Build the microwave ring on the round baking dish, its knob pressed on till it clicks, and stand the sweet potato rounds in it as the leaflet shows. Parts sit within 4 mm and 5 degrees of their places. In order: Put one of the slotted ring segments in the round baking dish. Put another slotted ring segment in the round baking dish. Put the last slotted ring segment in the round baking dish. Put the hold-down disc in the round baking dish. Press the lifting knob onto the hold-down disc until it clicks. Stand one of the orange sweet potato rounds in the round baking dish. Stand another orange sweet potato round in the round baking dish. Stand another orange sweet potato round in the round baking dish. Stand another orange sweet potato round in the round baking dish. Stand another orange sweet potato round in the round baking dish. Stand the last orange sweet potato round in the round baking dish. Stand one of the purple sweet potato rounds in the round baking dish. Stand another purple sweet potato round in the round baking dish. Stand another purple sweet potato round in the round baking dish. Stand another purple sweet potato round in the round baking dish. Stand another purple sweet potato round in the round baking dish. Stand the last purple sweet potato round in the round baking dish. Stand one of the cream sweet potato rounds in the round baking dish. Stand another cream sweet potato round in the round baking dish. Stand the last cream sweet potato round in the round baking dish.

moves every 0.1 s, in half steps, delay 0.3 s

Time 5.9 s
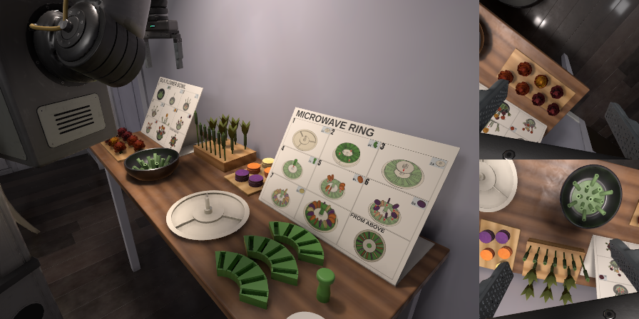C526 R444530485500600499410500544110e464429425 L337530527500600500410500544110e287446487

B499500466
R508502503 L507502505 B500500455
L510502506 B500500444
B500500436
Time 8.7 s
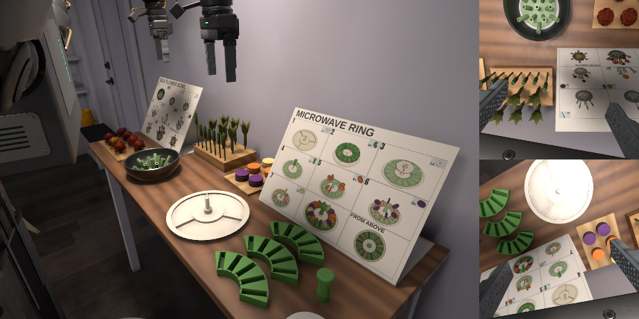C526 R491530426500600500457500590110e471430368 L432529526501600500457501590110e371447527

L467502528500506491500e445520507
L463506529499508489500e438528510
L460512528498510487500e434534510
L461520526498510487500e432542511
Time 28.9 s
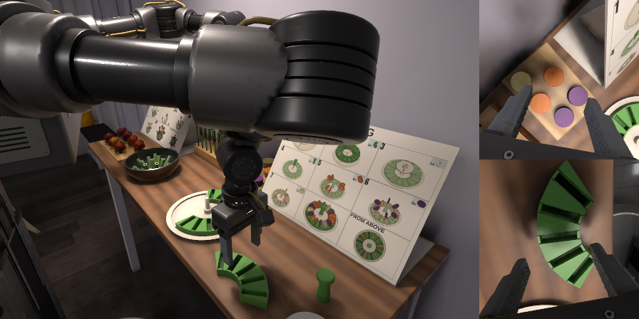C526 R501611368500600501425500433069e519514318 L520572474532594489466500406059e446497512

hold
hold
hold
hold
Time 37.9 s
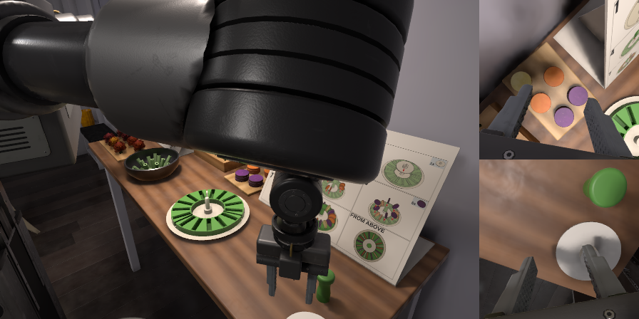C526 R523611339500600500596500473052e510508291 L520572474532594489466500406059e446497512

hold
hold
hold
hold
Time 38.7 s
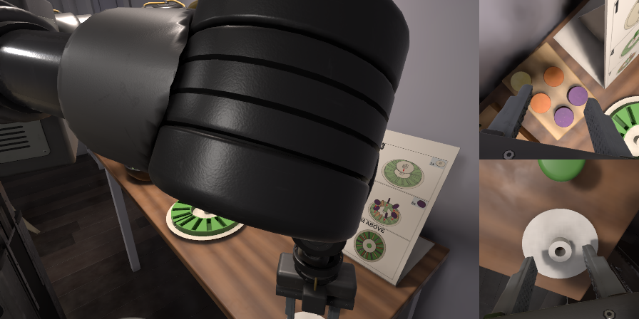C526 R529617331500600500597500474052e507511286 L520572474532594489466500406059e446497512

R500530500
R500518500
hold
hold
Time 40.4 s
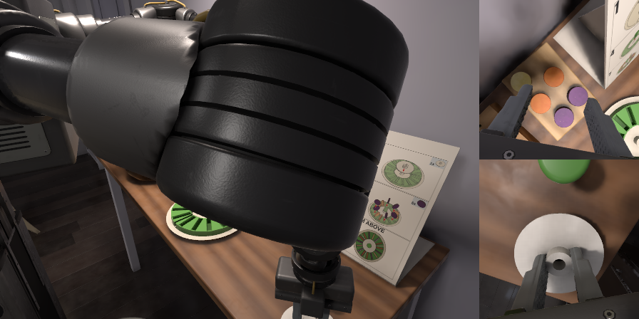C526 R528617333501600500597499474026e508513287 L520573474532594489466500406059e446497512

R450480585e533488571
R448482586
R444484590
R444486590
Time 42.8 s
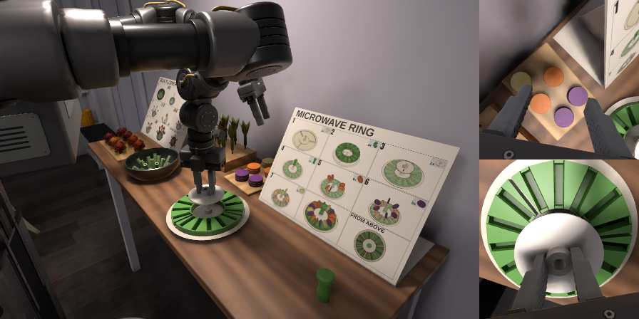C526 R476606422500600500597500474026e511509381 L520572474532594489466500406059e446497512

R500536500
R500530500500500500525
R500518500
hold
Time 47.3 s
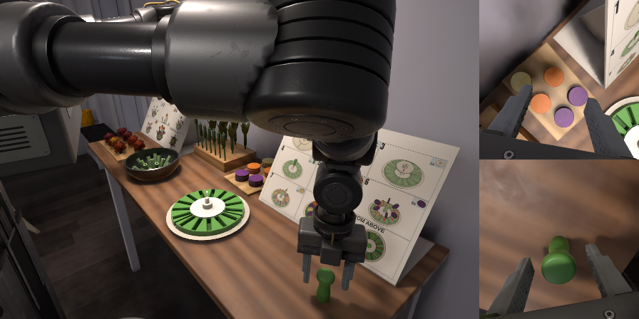C526 R540615352500600500597500474059e517509309 L520573474532594489466500406059e446497512

R500498500500500500460
R500498500500500500467
hold
R498486501 L498502501501498502500
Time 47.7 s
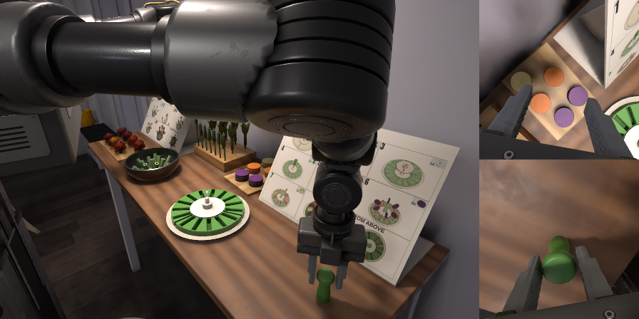C526 R540615352500600500597500474033e517509308 L520573474532594489466500406059e446497512

R496464502 L496508502500496504500
R486450516 L494516505500494504500
R465450537 L490524507500490509500
R446458558 L487530511499488512500
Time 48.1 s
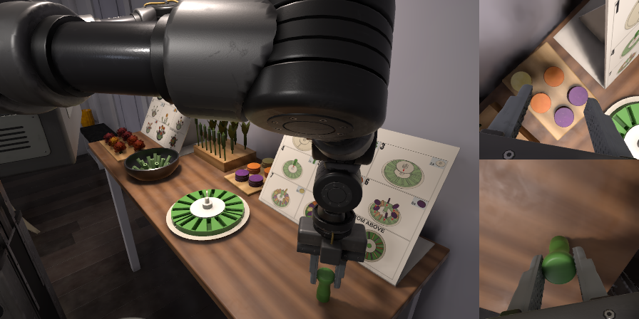C526 R540614352500600500597500474032e517508308 L520573474532594489466500406059e446497512

R438466568 L488534512500486513500
R432476571 L488538512500484513500
R430482575 L488538512500484513500
R426484576 L488536512502484513500
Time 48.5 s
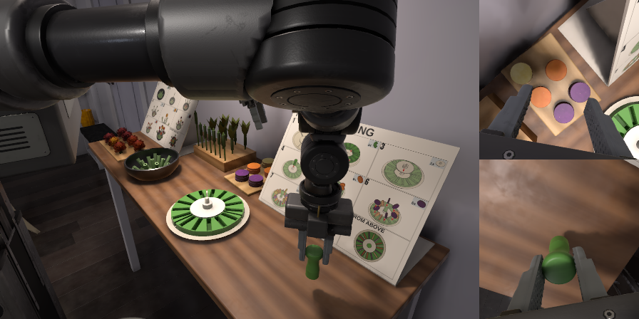C526 R533604359500600500597500474032e518503310 L518577475527596491473498404059e447499510

R427484578 L487536511502484513500
R425486579e507490586 L486538512502484513500
R423488580e502492595 L486538513503484514500
R423488583e498494599 L488542512504484513500
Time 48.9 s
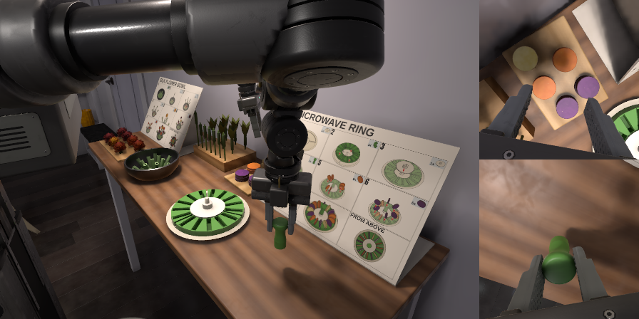C526 R519600375500600500597500474032e520501322 L516585478518598494485496401059e450503507

R421488584e491496605 L487546511504484512500e515514477
R422490581e485498605 L488552508504486512500e515518472
R423490583e477500607 L491554509503486510500e515526472
R423492583e469500609 L494556505502490508500
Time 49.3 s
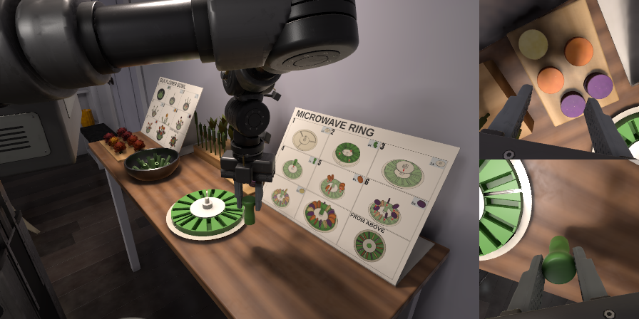C526 R503597393500600500597500474032e521500342 L513594481509600497497497400059e453508503

R423494583 L497554504503494505500
R432506571 L498546501502496504500
R451518551 L500532500
R473522527 L500518500502498499500
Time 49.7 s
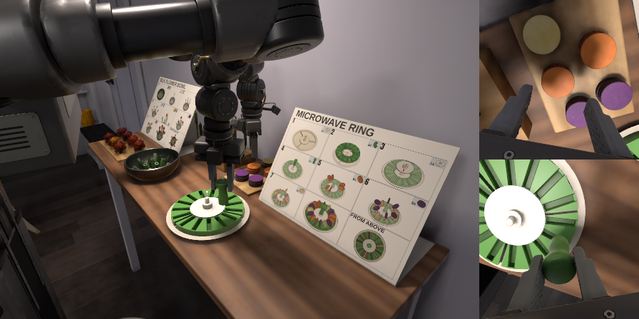C526 R487595410500600500597500474032e517499365 L511605482502600499507499400059e456513497

R489512510
hold
hold
R500500500
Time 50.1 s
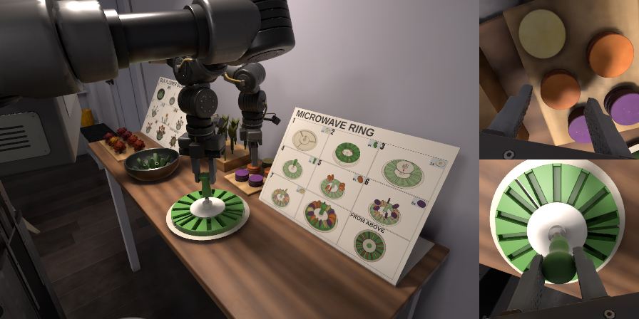C526 R476598422500600500597500474032e511503380 L511613483500600500509500400059e457518494

R501504502
R500512500
R500520500
R500522500
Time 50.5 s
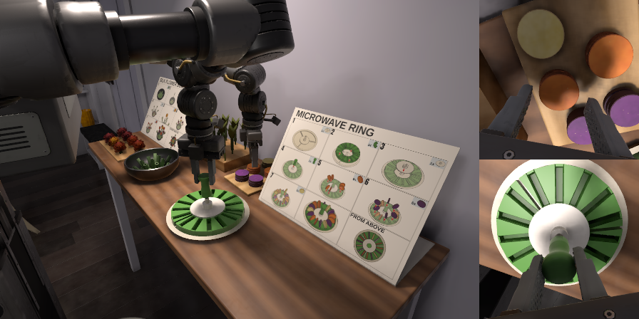C526 R476598422500600500597500474032e511503380 L511613482500600500509500400059e457518494

R500520500
R500518500
R500518500
R500518500
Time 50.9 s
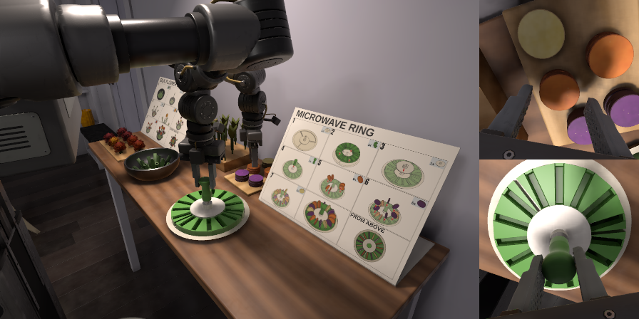C526 R476602422500600500597500474032e511506380 L511613482500600500509500400059e457518494

R500520500
hold
R500512500
R500502500
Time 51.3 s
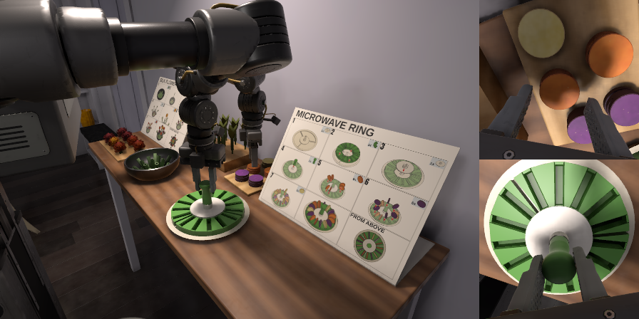C526 R476604422500600500597500474032e511508380 L511613482500600501509500400059e457518494

R500496500
hold
hold
L500508500
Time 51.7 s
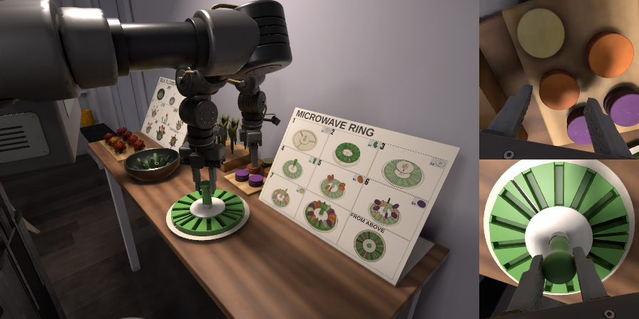C526 R476604422500600500597500474032e511508380 L511613482500600500509500400059e457518494

R500498500 L500518500
L500522500
R500500500 L500518500
L500512500
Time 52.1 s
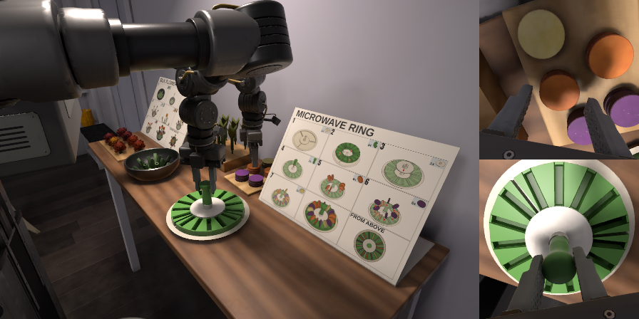C526 R476604422500600500597500474032e511508380 L511613482500600500509500400059e457519494

hold
hold
R500500500500498500518 L500500500500500500485
hold
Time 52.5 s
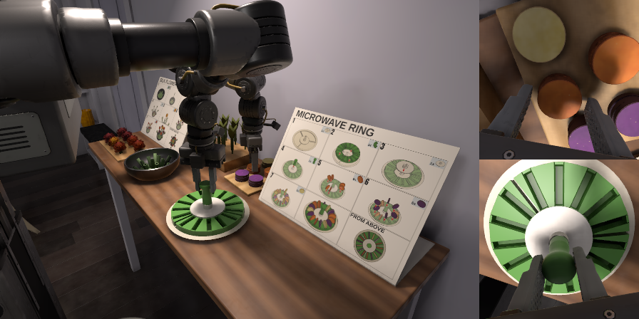C526 R476604422500600500597500474032e511508380 L511617482500600500509500400059e457521492

hold
hold
hold
hold
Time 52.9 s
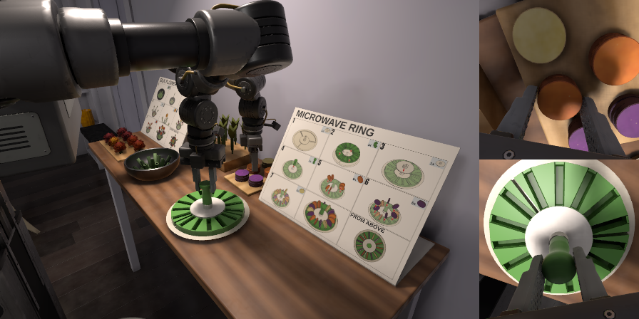C526 R476604422500600500597500475033e511508380 L511617482500600500509500400047e457522492

R500496500 L499496498
R498478501501502502500 L501476497499502498500
R501458502504502503500 L499456498497504495500
R508444512511506508500 L490442489493510486500
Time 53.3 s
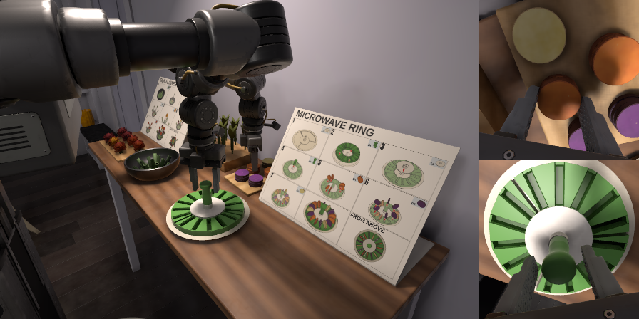C526 R476604422500600500597500475050e511508380 L511617482500600500509500400046e457522492

R517440525518510514500 L479438479491516478500
R525448537523512520500 L473442473490520471500
R531460540526512521470 L470452470489522470500
R534468541525512523500e522504436 L469458468489522470500
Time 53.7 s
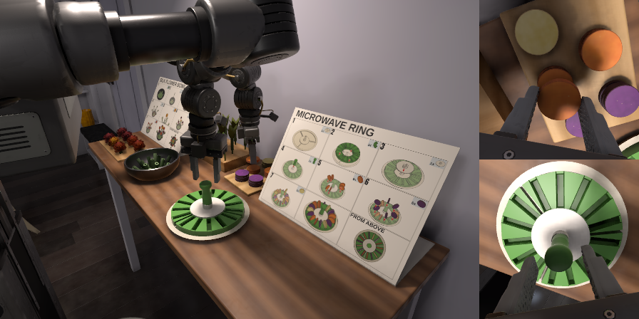C526 R478595424496600506596505472050e512503377 L510608481507600497504497400046e454516500

R534472541525512523500e516512443 L468460467491520469500
R533472544525512523500 L468462467491520469500
R533474544525512523500 L466462468493520468500
R533476544523512524500 L466464468496518469500
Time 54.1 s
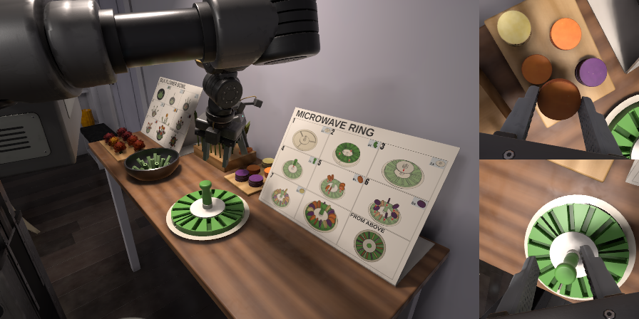C526 R484586433482595524591526466040e518502363 L504598475528595488487491401046e441511518

R531480545523512524500 L469466468496518469500
R527482547523512524500 L471468468497518466500
R525486550523510524500 L474472470498516468500
R515498557521510525500 L485484474497514472500
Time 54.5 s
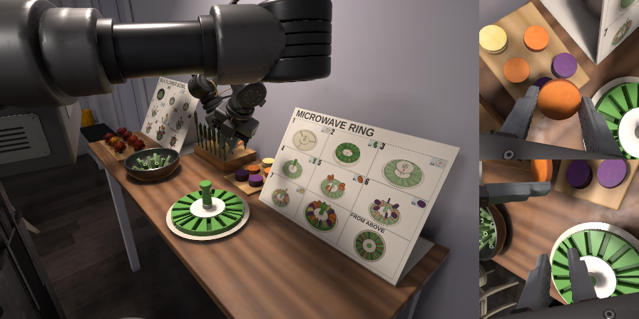C526 R491581442469585542581547465020e520507353 L496590468547586479471493405046e429512529

R502514564520508523500 L499496480498510479500
R487528555512506516500 L504502489500506487500
R480530541506504508500 L503502496500502496500
R484520521504502503500
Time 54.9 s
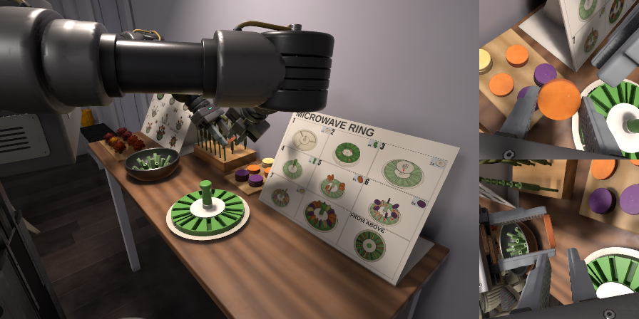C526 R495579453459571557569566468020e520516351 L492585462562573472460499409046e419518535

hold
hold
hold
hold
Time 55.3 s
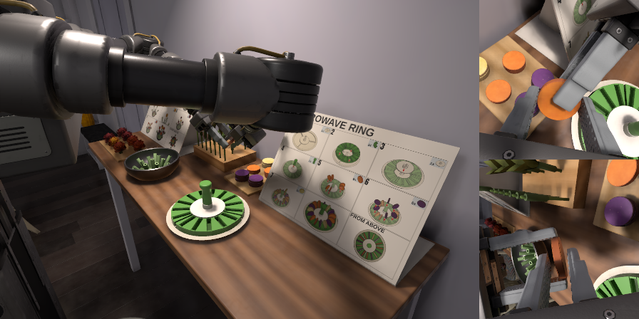C526 R493585461456565561564571470020e518525356 L493585461564571471458500409046e418521536

hold
R498500501500500500487
hold
hold
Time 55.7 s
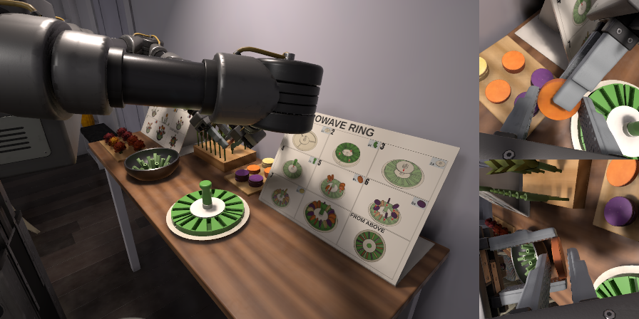C526 R493584460456565562564571470020e518525356 L493585461564571471458500409046e418521536

hold
R500498500
hold
R500498500500500500497 L500500500500500500514
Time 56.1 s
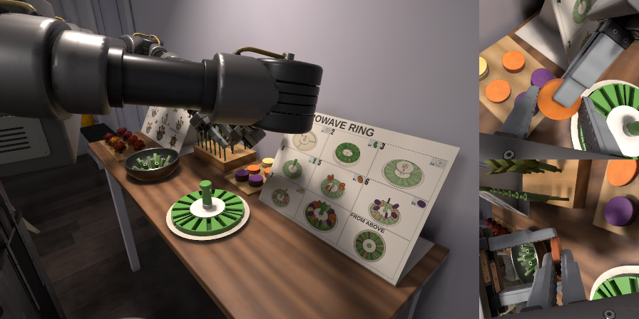C526 R493585461456565562564571470007e518525356 L493585461564571471458500409046e418521536

hold
hold
R499500498500500500507
R505494491499498498500 L495494503499498503500
R512484479497498495500 L484484508499496507500
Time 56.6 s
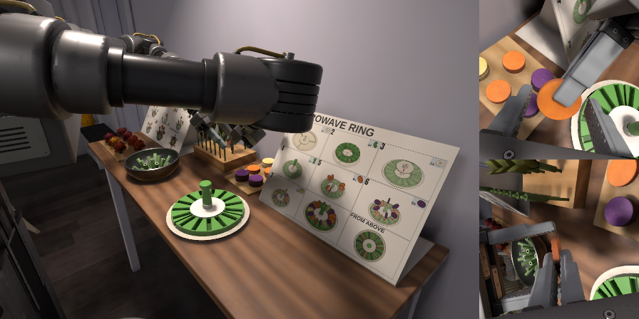C526 R493584461456566562564571470005e518525356 L493585461564571471458500409060e418521536

R510482471491494487500 L485486514501494515500e513454498
R498492468487490478500 L499500521501490524500
R486506471484486472500 L516516528501488529500
R480516474482486473500 L526526530501486529500
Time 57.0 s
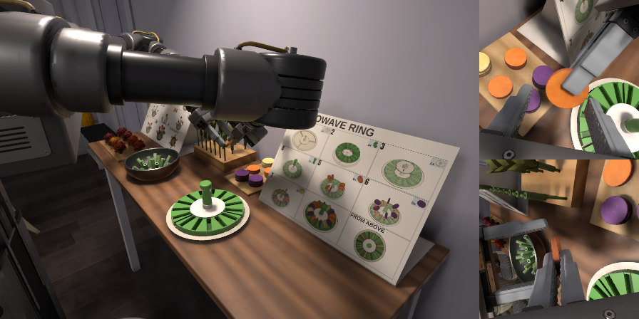C526 R494582458458568560566568470005e519523355 L491584462562573472460498408060e418519536

R478518477480484474500 L530530530503484528500
R472520478479482475500 L533532531505484529500
R463520476480478477500 L539534534507482528500
R472520478479482475500 L536534529506482526500
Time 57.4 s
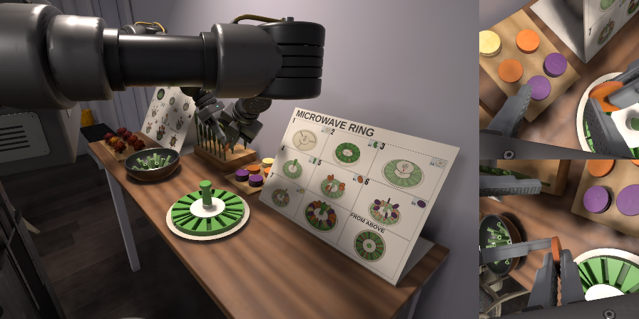C526 R492584452468582548581550469006e519514357 L494587467548584476469491405061e424511533

R474522479479484475500 L534534528506482526500
R472524480477482476500 L534536528506482526500
R475530481478482477500 L534538528507482528500
R475532481478482477500 L531540527509482527500
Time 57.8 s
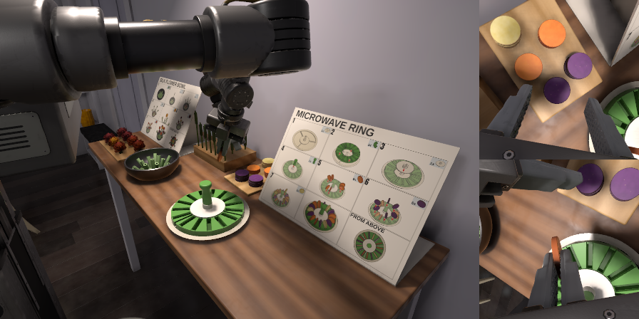C526 R486588447478593531592530475005e516507367 L502594474533593485483490402060e435510525

R477542480479482479500 L528546524510482524500
R480558481477482480500e457512570 L524550522510482524500
R484566486481484485500e458524561 L517550516509486522500
R493562495488490490500 L508546507508488516500
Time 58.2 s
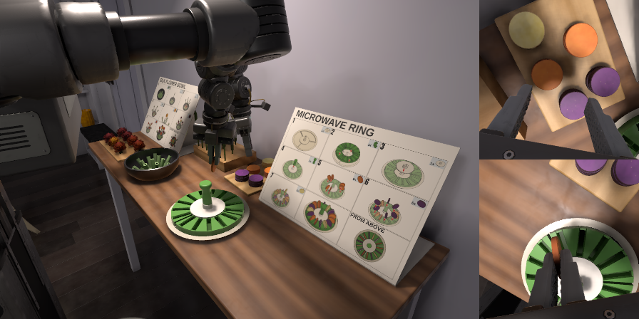C526 R480595443491599513598511484005e510504381 L509603480514599493498493400060e446512512

R499546498 L501536502506492508500
R499522498497500499500
R499504498
R497500499500500500500
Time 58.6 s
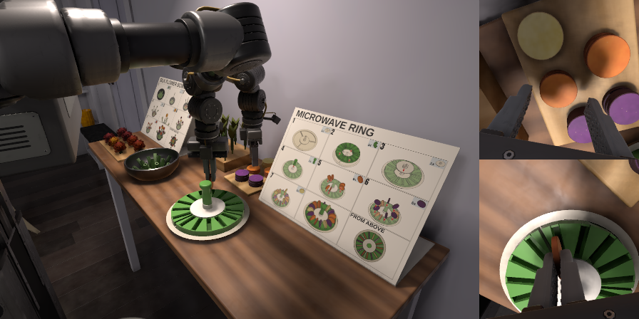C526 R478608441500600500600500493005e503508393 L511613482501600499509499400060e456518495

L498500501
R500506500 L500506500
R500516500 L497516499501500502500
R497524499 L497522499
